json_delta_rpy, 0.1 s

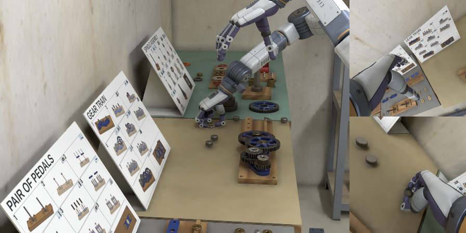R 577 -296 -4, 1 0 -100, 95 30 1, 16, tips 17 24 107, 17 66 108, 6 44 74, -10 40 66, -21 40 60. L 440 338 418, 0 0 -100, -100 0 0, 96, tips 15 12 123, 21 -106 124, 4 -106 125, -13 -107 122, -28 -104 102. Base. Camera 415 1651 727, 14 -93 -33, -99 -14 -2

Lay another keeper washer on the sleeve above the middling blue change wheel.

{"right": {"grip": 0.14, "middle": {"middle_x": 0.0, "middle_y": 0.0, "middle_z": -2.0}, "ring": {"ring_x": 0.0, "ring_y": 0.0, "ring_z": -2.0}, "little": {"little_x": 0.0, "little_y": 0.0, "little_z": -2.0}}}
